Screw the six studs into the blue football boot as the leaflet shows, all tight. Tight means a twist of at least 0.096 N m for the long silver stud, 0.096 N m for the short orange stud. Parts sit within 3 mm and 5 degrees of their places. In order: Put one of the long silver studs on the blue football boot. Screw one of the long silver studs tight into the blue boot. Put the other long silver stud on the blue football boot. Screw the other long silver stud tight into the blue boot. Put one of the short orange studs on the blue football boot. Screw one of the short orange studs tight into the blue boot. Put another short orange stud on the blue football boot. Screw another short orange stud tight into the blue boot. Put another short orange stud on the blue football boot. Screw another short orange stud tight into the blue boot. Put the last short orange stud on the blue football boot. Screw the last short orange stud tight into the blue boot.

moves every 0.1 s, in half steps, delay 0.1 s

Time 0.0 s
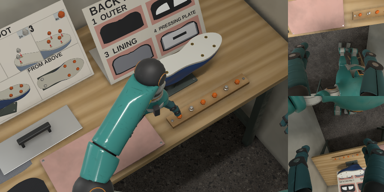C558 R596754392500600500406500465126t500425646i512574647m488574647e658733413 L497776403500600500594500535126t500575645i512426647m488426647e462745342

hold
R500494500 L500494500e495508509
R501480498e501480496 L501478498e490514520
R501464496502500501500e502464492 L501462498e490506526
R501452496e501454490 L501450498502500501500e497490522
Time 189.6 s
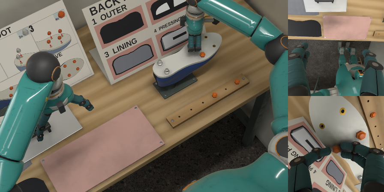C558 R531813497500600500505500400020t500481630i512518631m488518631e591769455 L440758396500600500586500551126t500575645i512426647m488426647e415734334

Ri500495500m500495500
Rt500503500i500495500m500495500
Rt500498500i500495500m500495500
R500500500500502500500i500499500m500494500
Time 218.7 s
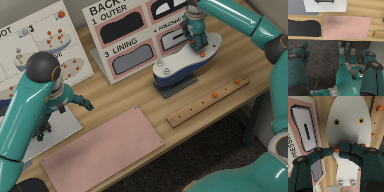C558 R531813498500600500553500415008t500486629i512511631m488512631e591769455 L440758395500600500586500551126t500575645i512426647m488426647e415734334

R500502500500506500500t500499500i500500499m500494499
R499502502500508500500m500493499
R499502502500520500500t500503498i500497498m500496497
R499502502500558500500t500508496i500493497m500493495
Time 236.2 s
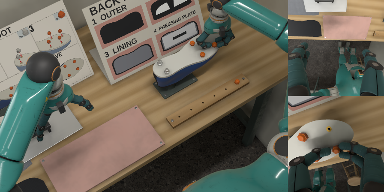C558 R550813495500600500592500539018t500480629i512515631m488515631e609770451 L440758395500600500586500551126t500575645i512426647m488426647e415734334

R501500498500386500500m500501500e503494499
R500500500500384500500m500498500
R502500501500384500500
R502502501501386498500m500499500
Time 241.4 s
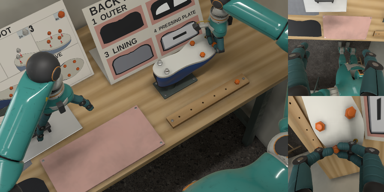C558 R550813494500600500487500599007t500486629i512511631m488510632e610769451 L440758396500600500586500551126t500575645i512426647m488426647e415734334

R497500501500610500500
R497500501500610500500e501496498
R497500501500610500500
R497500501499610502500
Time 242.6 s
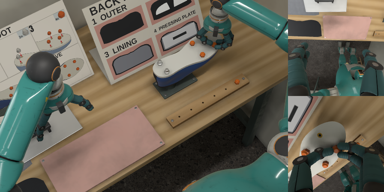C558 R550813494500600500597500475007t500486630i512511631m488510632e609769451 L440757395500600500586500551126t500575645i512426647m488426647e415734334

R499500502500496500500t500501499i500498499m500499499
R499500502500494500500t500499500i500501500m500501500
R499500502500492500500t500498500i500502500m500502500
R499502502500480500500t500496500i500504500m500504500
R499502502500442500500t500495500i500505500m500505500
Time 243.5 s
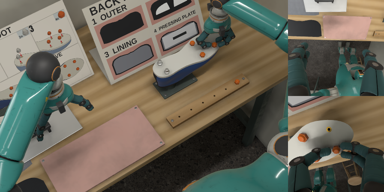C558 R550813495500600500592500539020t500481629i512517631m488518631e609770451 L440758396500600500586500551126t500575645i512426647m488426647e415734334

R501500498500384500500m500499500
R502500501502384501500
R502502501500384500500
R500500500500384500500m500499500
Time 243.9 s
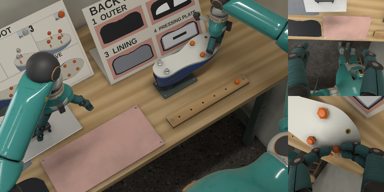C558 R550813494500600500540500592021t500480629i512518631m488519631e609770451 L440758395500600500586500551126t500575645i512426647m488426647e415734334

R500500500500382500500
R500500500500382500500e500494500
R502500501500384500500
R502498501502384501500
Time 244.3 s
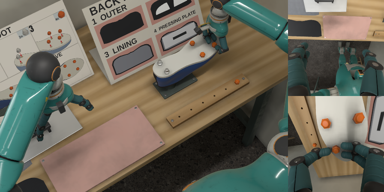C558 R550813494500600500455500589021t500480629i512518631m488518630e609770451 L440758396500600500586500551126t500575645i512426647m488426647e415734334

R500500500500384500500
R499500502501384498500
R499500502500384500500e501496498
R500500500500384500500
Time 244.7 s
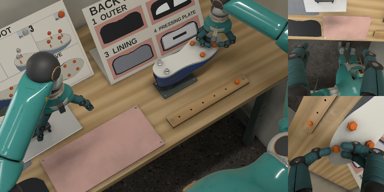C558 R550813495500600500401500513021t500480629i512518631m488518630e609770451 L440757396500600500586500551126t500575645i512426647m488426647e415734334

R500500500502384501500
R500502500500384500500
R499500502500384500500
R499500502500382500500e497496501
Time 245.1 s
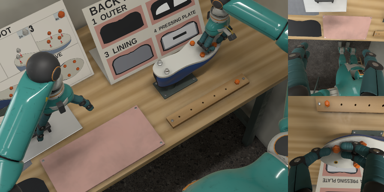C558 R550813495500600500426500433021t500480629i512518631m488518630e609770451 L440758396500600500586500551126t500575645i512426647m488426647e415734334

R500500500501384498500
R500498500502386501500
R498500499502392501500
R500502500500432500500
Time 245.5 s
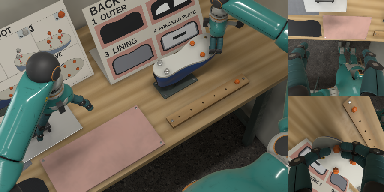C558 R550813495500600500504500400021t500480629i512518631m488518630e609770451 L440757395500600500586500551126t500575645i512426647m488426647e415734334

R498500499500476500500
R500500500500496500500
R500500500
Rt500504500i500495500m500496500
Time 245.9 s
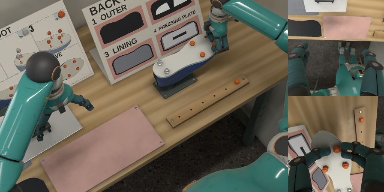C558 R550813495500600500535500406021t500480629i512518631m488518630e609770451 L440758396500600500586500551126t500575645i512426647m488426647e415734334

R500500500500496500500t500505500m500495500
R500498500500490500500i500494500m500495500
Rt500503500i500494499m500495500
Rt500503500i500494499m500495500
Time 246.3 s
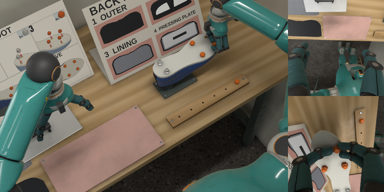C558 R550813495500600500538500407012t500485629i512513631m488514631e609770451 L440758396500600500586500551126t500575645i512426647m488426647e415734334

R498500499500502500500t500503500i500495500m500495500
Rt500499500i500500499m500495500
R499502502500504500500i500500499m500494499
R499502502500506500500m500493499
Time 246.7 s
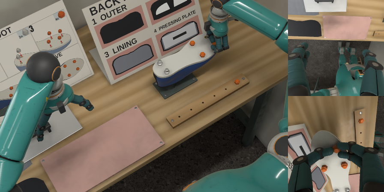C558 R550813495500600500537500407008t500485630i512511631m488511632e609770451 L440757395500600500586500551126t500575645i512426647m488426647e415734334

R499502502500510500500t500502499i500498499m500498498
R499502502500522500500t500504498i500496498m500497497
R499502502500560500500t500506497i500495497m500496496e500494500
R499502502500596500500m500494497
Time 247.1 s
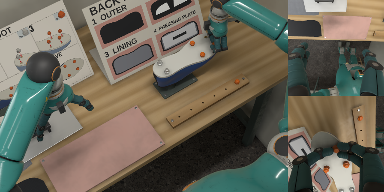C558 R550813495500600500524500403007t500486629i512511631m488510631e609770451 L440758395500600500586500551126t500575645i512426647m488426647e415734334

R499500502500614500500m500494497
R499500502500618500500
R499502502500618500500i500494498
R500502500500618500500e503496499
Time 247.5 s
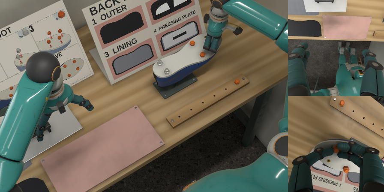C558 R550813495500600500444500417007t500486629i512511631m488510632e609770451 L440757395500600500586500551126t500575645i512426647m488426647e415734334

R500500500499618502500
R500502500499618502500
R500502500500616500500
R500502500498616499500
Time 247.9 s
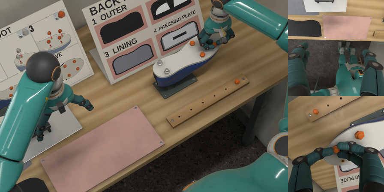C558 R550813494500600500402500480007t500486629i512510631m488510632e610770451 L440758395500600500586500551126t500575645i512426647m488426647e415734334

R500502500498616499500e497496501
R500502500500616500500
R500502500500616500500
R500502500500618500500
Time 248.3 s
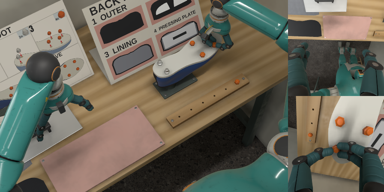C558 R550813494500600500421500562007t500486629i512510631m488510632e609769451 L440758395500600500586500551126t500575645i512426647m488426647e415735334

R498502499500616500500
R498502499500616500500e497496501
R498502499500616500500
R497502501500618500500
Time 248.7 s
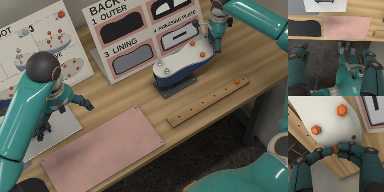C558 R550813494500600500509500600007t500486629i512510631m488510632e609770451 L440757396500600500586500551126t500575645i512426647m488426647e415734334

R497502501500616500500
R497500501500616500500
R497500501499616502500e500496500
R497500501499616502500
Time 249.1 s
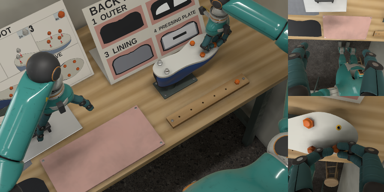C558 R550813494500600500582500557007t500486629i512510631m488510632e609770451 L440758395500600500586500551126t500575645i512426647m488426647e415734334

R497500501500616500500
R497502501500610500500
R497502501500568500500
R499500502500524500500
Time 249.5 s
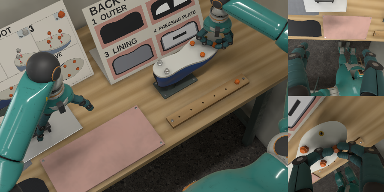C558 R550813494500600500598500480007t500486629i512510631m488510632e609770451 L440757395500600500586500551126t500575645i512426647m488426647e415734334

hold
Rt500505498i500494496m500495497
Rt500503499i500496497m500496498
R497502501500496500500t500501499i500498499m500499499
R497502501500494500500t500499500i500501500m500501500
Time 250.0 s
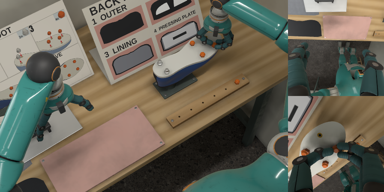C558 R550813494500600500597500476007t500486629i512510631m488510632e609770451 L440758395500600500586500551126t500575645i512426647m488426647e415734334

R499502502500492500500t500497500i500502500m500502500
R499500502500480500500t500496500i500504500m500504500
R499500502500442500500t500495500i500505500m500505500
R500500500500406500500i500506500m500509500e500494500
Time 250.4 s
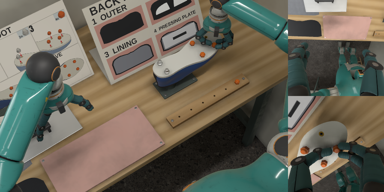C558 R549813494500600500599500490012t500483629i512513631m488512631e609770451 L440758395500600500586500551126t500575645i512426647m488426647e415734334

R502502501500388500500m500508499
R502500501500384500500m500504499
R501500498500384500500m500500499
R501500498500384500500
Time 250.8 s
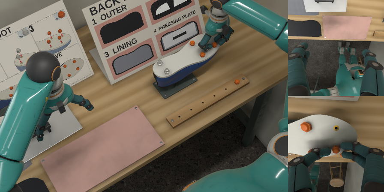C558 R550813495500600500581500558021t500480629i512518631m488520631e609770451 L440758396500600500586500551126t500575645i512426647m488426647e415734334

R500500500500384500500e500494500
R500500500500384500500m500499500
R502498501500386500500
R502502501500384500500
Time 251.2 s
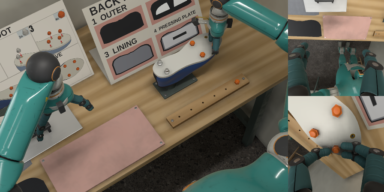C558 R550813494500600500508500600021t500480629i512518631m488519630e609769451 L440758396500600500586500551126t500575645i512426647m488426647e415734334

R500500500500382500500
R500500500500384500500e500496500
R500500500500384500500
R502500501500384500500
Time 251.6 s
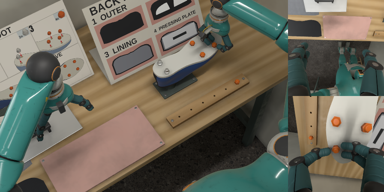C558 R550813494500600500421500562021t500480629i512518631m488518630e609770451 L440758396500600500586500551126t500575645i512426647m488426647e415734334

R502500501500384500500
R499500502500384500500
R499500502502384501500e500496500
R499500502502384501500
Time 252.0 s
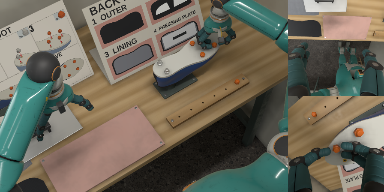C558 R550813495500600500402500480021t500480629i512518631m488518630e609770451 L440757396500600500586500551126t500575645i512426647m488426647e415734334

R500498500500384500500
R498502499501382498500
R497500501500384500500e501496498
R500500500500384500500
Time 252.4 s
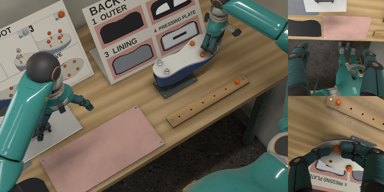C558 R550813495500600500453500412021t500480629i512518631m488518630e609770451 L440758396500600500586500551126t500575645i512426647m488426647e415734334

R500500500500384500500
R500502500500392500500
R500500500500432500500
R500500500
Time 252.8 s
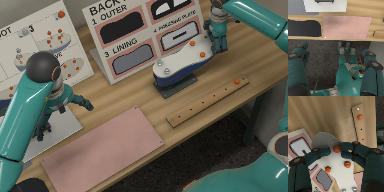C558 R550813495500600500531500405021t500480629i512518631m488518630e609770451 L440758396500600500586500551126t500575645i512426647m488426647e415734334

hold
R500500500502500501500
hold
R500500500500500500500
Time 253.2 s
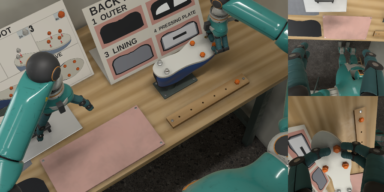C558 R550813495500600500535500406021t500480629i512518631m488518630e609770451 L440758396500600500586500551126t500575645i512426647m488426647e415734334

Rt500504500i500495499m500496500
R500500500500496500500t500505500i500494499m500495500
R502498501500492500500
Rt500503500i500495500m500495500
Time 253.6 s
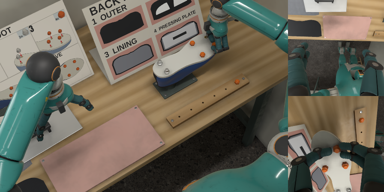C558 R550813495500600500537500407013t500484629i512514630m488515630e609770451 L440758396500600500586500551126t500575645i512426647m488426647e415734334

Rt500503500i500495500m500495500
R500500500500502500500t500503500i500495500m500495500
Rt500503500i500500501m500495500
R499502502500504500500t500499500i500501499m500494499
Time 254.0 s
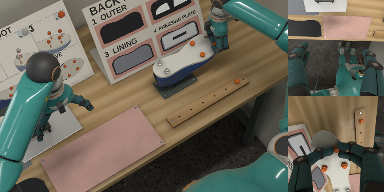C558 R550813495500600500537500407007t500486629i512510631m488512631e609770451 L440757395500600500586500551126t500575645i512426647m488426647e415734334

R499502502500506500500i500501499m500494499
R499502502500510500500m500493499
R501502503500522500500t500501500i500499500m500498498
R501502503500560500500t500504499i500497499m500497497
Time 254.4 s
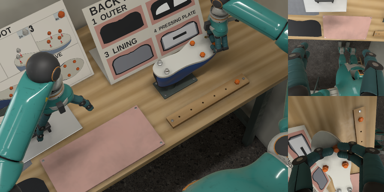C558 R550813495500600500531500405008t500486629i512511631m488510632e609770451 L440758395500600500586500551126t500575645i512426647m488426647e415734334

R501502503500596500500t500505497i500496498m500495496e503494499
R501502503500612500500t500505497i500495498
R502502501500616500500m500493496
R502502501498618499500
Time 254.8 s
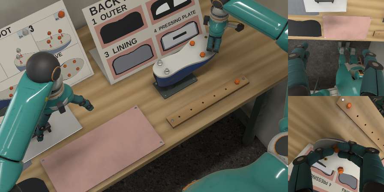C558 R550813495500600500463500407007t500487629i512511630m488511632e609769451 L440757395500600500586500551126t500575645i512426647m488426647e415734334

R502502501498618499500
R502502501500618500500e499496502
R500502500500616500500
R500502500500616500500
